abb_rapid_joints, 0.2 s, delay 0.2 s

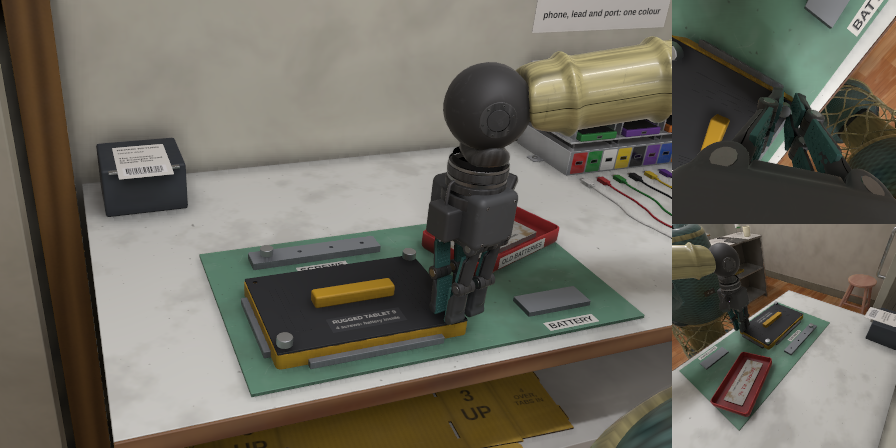R joints 124 42 69 124 -68 -79 151, 571 -97 49, 0 0 -100, -97 -23 0, 13. Torso joints 393. Camera -31 285 513, 82 -31 -47, -33 -94 5
MoveAbsJ [123.7,42.3,69.1,124.0,-67.6,-79.2,151.4], vmax, fine, tool0;
g_MoveTo 13.1;
Set_torso [393.0];

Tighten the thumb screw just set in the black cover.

MoveAbsJ [122.7,42.6,70.3,123.9,-68.0,-80.0,144.3], vmax, fine, tool0;
g_MoveTo 24.3;
